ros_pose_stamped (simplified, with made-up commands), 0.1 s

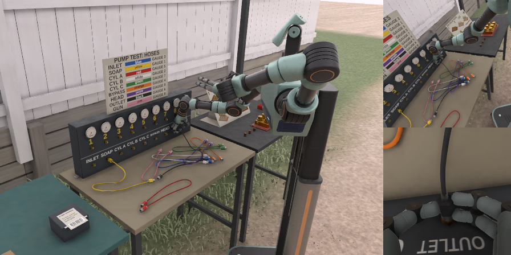R 569 -545 53, 20 -21 -96, 72 69 0, 12, tips 0 -16 129, 12 13 130, -12 13 130. L 352 100 553, 4 -94 -34, -91 11 -40, 126, tips 0 102 126, 12 -103 129, -12 -103 129. Base. Camera 455 1407 981, 1 -91 -42, -100 -2 3
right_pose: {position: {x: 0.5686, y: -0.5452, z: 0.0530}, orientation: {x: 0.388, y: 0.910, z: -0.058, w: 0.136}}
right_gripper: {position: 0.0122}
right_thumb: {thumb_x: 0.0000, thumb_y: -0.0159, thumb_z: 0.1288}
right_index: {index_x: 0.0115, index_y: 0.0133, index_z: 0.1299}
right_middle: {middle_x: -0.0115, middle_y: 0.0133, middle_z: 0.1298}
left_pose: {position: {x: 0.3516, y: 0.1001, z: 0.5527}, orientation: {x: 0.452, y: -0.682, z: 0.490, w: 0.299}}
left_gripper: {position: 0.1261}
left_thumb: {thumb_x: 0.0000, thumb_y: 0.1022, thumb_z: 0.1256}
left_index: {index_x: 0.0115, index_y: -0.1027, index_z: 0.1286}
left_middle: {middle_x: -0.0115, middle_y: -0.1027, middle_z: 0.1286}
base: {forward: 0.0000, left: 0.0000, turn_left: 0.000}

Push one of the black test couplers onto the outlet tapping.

right_pose: {position: {x: 0.5648, y: -0.5428, z: 0.0513}, orientation: {x: 0.389, y: 0.909, z: -0.057, w: 0.134}}
right_gripper: {position: 0.0000}
right_thumb: {thumb_x: 0.0000, thumb_y: -0.0019, thumb_z: 0.1210}
right_index: {index_x: 0.0115, index_y: 0.0018, index_z: 0.1240}
right_middle: {middle_x: -0.0115, middle_y: 0.0018, middle_z: 0.1236}
left_pose: {position: {x: 0.3525, y: 0.0982, z: 0.5527}, orientation: {x: 0.452, y: -0.683, z: 0.490, w: 0.298}}
left_thumb: {thumb_x: 0.0000, thumb_y: 0.1019, thumb_z: 0.1253}
left_index: {index_x: 0.0115, index_y: -0.1026, index_z: 0.1284}
left_middle: {middle_x: -0.0115, middle_y: -0.1026, middle_z: 0.1284}
base: {forward: 0.0004, left: -0.0003, turn_left: 0.000}
